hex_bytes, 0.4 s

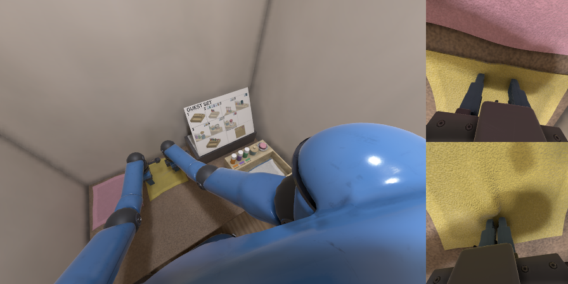R -234 836 466, 0 100 0, -48 0 88, 8. L -378 836 390, 0 100 0, -48 -1 88, 43. Base. Camera 851, 0 77 63, 100 0 0

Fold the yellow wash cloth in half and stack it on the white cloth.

800800800800800800EB08007FF80B7F88037FBA5E800800800
